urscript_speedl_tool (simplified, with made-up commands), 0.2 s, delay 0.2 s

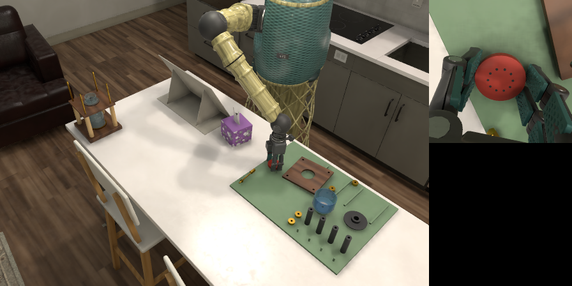R 283 1216 1198, 0 100 0, 16 0 -99, 55. Base. Camera 1250, 0 67 74, 100 -1 0

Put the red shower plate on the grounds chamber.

speedl(in_tool([-0.001, 0.001, -0.060, 0.00, 0.00, 0.00]), a=5)
rq_move(152)
set_base([0.000, 0.000, 0.00])
